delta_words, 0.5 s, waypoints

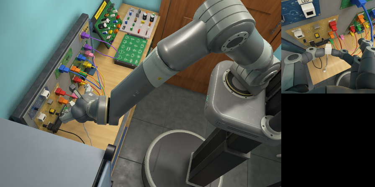R -173 819 469, -53 72 44, 64 0 77, 13, tips 0 -20 157, 30 95 176, 0 17 160, -30 95 176. Base. Camera 1946, 10 83 56, 99 -11 0

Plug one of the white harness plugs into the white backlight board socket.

R left 67 up 6 away 5 tipaway 2 ccw 10 tipleft 4 close 13t500505498i500501500m500493497r500501500 B500500500
